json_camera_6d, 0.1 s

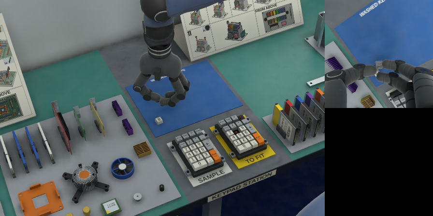R -1 -21 1507, 3 69 72, 99 10 -14, 5, tips 0 -16 159, 15 16 161, -15 6 159. Camera 1964, -3 -70 -72
{"arm": {"position": [-0.001, -0.021, 1.507], "rotation": [0.165, -0.715, 0.679, 0.986, 0.096, -0.139], "gripper": 0.005, "thumb": [0.000, -0.016, 0.159], "index": [0.015, 0.016, 0.161], "middle": [-0.015, 0.006, 0.159]}}

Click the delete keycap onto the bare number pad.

{"arm": {"position": [0.030, -0.018, 1.501], "rotation": [0.524, -0.624, 0.580, 0.851, 0.354, -0.389], "gripper": 0.000, "thumb": [0.000, -0.014, 0.157], "index": [0.015, 0.011, 0.158], "middle": [-0.015, 0.007, 0.159]}}
